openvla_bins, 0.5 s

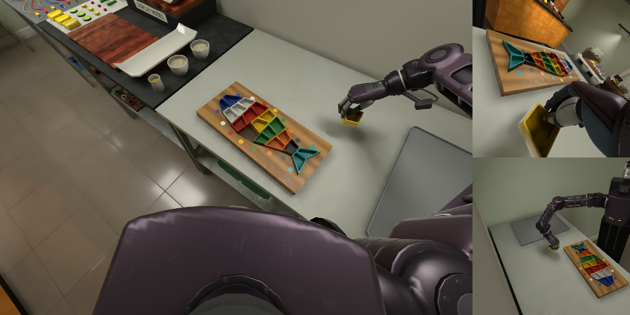R 360 -144 518, -2 41 91, -98 -17 5, 0, tips 12 35 105, 20 46 105, 5 45 105, -8 35 47, -18 35 43. Base. Camera 501, 0 -41 -91

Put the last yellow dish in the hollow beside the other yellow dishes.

44 120 132 127 100 61 0 128 128 128 128 128 128 128 128 128 128 128 128 128 128 128 128 128 128
